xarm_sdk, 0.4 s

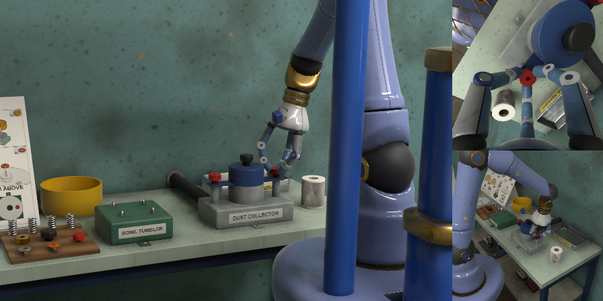R 438 32 114, -1 26 -96, 97 23 6, 22, tips 0 -18 146, 17 8 145, -18 9 145. Base. Camera -1069 747 521, 91 -36 -22, -36 -93 1
arm.set_servo_cartesian([437.8, 31.8, 113.7, 176.6, -15.0, 104.1])
arm.set_gripper_position(131)
arm.move_thumb(0.0, -17.8, 145.7)
arm.move_index(17.2, 7.6, 145.4)
arm.move_middle(-18.0, 9.1, 145.0)
base.move(0.0, 0.0, 0.0)

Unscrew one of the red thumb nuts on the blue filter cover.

arm.set_servo_cartesian([440.0, 32.7, 111.8, 165.4, -5.6, 160.1])
arm.set_gripper_position(42)
arm.move_thumb(0.0, -11.7, 143.2)
arm.move_index(9.0, 6.8, 142.4)
arm.move_middle(-6.5, 5.9, 141.6)
base.move(0.2, 0.0, 0.0)
